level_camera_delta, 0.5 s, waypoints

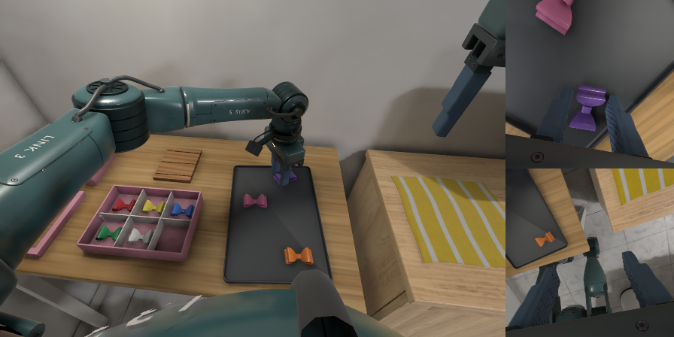R 252 163 218, 0 100 0, 98 0 -21, 68. L 69 463 424, 0 100 0, -39 0 92, 36. Base. Head 12 46. Camera 493, 0 72 69, 100 0 0

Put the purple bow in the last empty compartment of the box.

R500500500 L499512500500499500500 B500500500
